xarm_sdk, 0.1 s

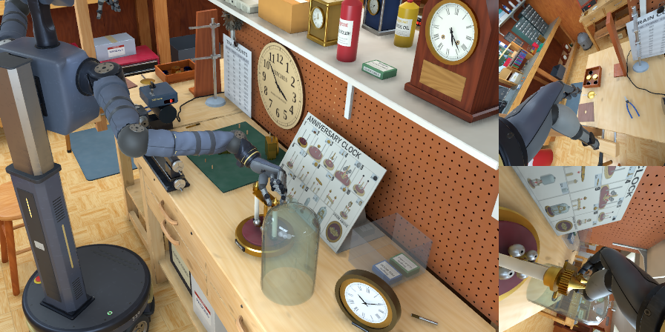R 40 -849 173, -68 -47 -56, 56 -83 0, 9, tips 14 29 125, 15 62 125, 6 45 63, -10 43 56, -22 42 51. L 541 174 456, 0 0 -100, -100 0 0, 96, tips 15 12 123, 21 -106 124, 4 -106 125, -13 -107 122, -28 -104 102. Base. Camera -1115 -1381 1111, 74 40 -54, 48 -88 0
right.set_servo_cartesian([39.5, -849.3, 172.8, 179.7, 55.7, 34.1])
right.set_gripper_position(79)
right.move_thumb(13.7, 29.5, 124.8)
right.move_index(15.4, 62.2, 124.9)
right.move_middle(6.4, 44.5, 62.9)
right.move_ring(-9.9, 43.1, 56.1)
right.move_little(-21.9, 41.7, 50.7)
left.set_servo_cartesian([541.2, 174.5, 456.2, 180.0, 0.0, -90.0])
left.set_gripper_position(850)
left.move_thumb(15.1, 12.0, 123.1)
left.move_index(21.1, -105.6, 124.2)
left.move_middle(4.0, -106.2, 125.3)
left.move_ring(-12.5, -106.9, 121.5)
left.move_little(-28.1, -104.4, 102.2)
base.move(0.0, 0.0, 0.0)

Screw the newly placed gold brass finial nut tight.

right.set_servo_cartesian([38.0, -848.9, 173.6, 179.9, 56.2, 31.0])
right.set_gripper_position(0)
right.move_thumb(19.1, 65.1, 108.8)
right.move_index(21.4, 32.2, 111.0)
right.move_ring(-10.0, 43.3, 56.0)
right.move_little(-21.5, 41.7, 50.6)
left.set_servo_cartesian([540.4, 175.3, 456.4, 180.0, 0.0, -90.0])
